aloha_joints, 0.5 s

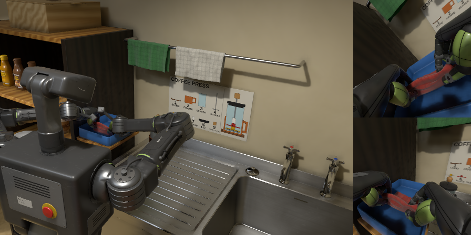R joints 102 9 -108 93 -150 43 -48, 557 162 197, 20 65 -73, 96 0 26, 1, tips 16 31 123, 17 51 124, 6 43 68, -10 42 59, -21 40 54. L joints 85 61 -82 118 33 -66 69, 568 252 195, 41 4 -91, -91 -2 -41, 0, tips 15 -37 123, 16 -57 124, 6 -44 65, -10 -41 60, -21 -40 55. Torso joints 462. Base. Camera -547 -565 832, 86 31 -40, 36 -93 4
[1.479, 1.064, -1.436, 2.052, 0.579, -1.147, 1.196, 0.00, 0.015, -0.037, 0.123, 0.016, -0.057, 0.124, 0.006, -0.044, 0.065, -0.010, -0.041, 0.060, -0.021, -0.040, 0.055, 1.773, 0.165, -1.883, 1.630, -2.613, 0.757, -0.842, 0.01, 0.016, 0.031, 0.123, 0.017, 0.051, 0.124, 0.006, 0.043, 0.068, -0.010, 0.042, 0.059, -0.021, 0.040, 0.054, 0.462, 0.000, 0.000, 0.000]

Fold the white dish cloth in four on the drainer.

[1.489, 1.090, -1.424, 2.089, 0.597, -1.165, 1.191, 0.18, 0.015, -0.024, 0.125, 0.015, -0.070, 0.125, 0.006, -0.043, 0.074, -0.010, -0.040, 0.065, -0.021, -0.040, 0.059, 1.784, 0.169, -1.874, 1.668, -2.609, 0.788, -0.834, 0.18, 0.015, 0.024, 0.124, 0.015, 0.070, 0.125, 0.006, 0.043, 0.074, -0.010, 0.041, 0.064, -0.022, 0.040, 0.058, 0.462, 0.000, 0.000, 0.000]
